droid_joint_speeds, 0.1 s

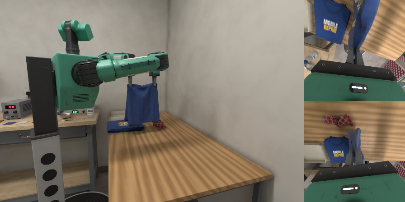R joints 102 17 -88 74 -80 98 -110, 668 -52 428, 0 0 -100, -22 -98 0, 8. L joints 116 20 -97 110 114 -84 74, 459 2 430, 0 0 -100, -22 -98 0, 7. Torso joints 741. Base. Camera -156 -997 477, 64 76 -15, 76 -64 1

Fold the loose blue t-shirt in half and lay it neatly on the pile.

[0.01, 0.01, -0.02, -0.04, 0.01, -0.01, 0.47, 0.95, -0.11, 0.22, 0.03, -0.03, -0.10, -0.12, -0.73, 0.94, -0.001, 0.000, 0.000, 0.00]
